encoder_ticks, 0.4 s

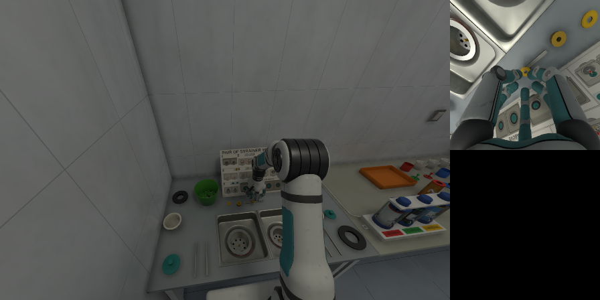R joints 8 32 104 0 44 0, 585 -73 912, 0 0 -100, 99 -14 0, 26, tips 0 -21 147, 20 -6 147, 12 17 147, -12 17 147, -20 -6 147. Torso joints 684. Base. Camera 30 175 1649, 81 -10 -57, -13 -99 0
2139,2414,3232,2047,2546,2049,26,0,-21,147,20,-6,147,12,17,147,-12,17,147,-20,-6,147,684,0,0,2048

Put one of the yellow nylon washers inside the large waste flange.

2138,2455,3227,2047,2510,2049,26,0,-21,147,20,-7,147,13,17,147,-13,18,146,-20,-7,147,684,0,0,2048
